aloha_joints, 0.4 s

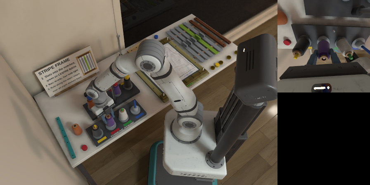R joints 6 23 118 9 50 29, 472 -15 908, -18 14 -97, -66 -75 1, 41. Torso joints 469. Base. Camera 213 562 1998, 9 -57 -82, -99 -10 -4
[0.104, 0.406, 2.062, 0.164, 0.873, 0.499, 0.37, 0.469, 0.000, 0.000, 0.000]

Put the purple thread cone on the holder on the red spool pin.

[0.105, 0.445, 2.073, 0.171, 0.822, 0.488, 0.28, 0.469, 0.000, 0.000, 0.000]
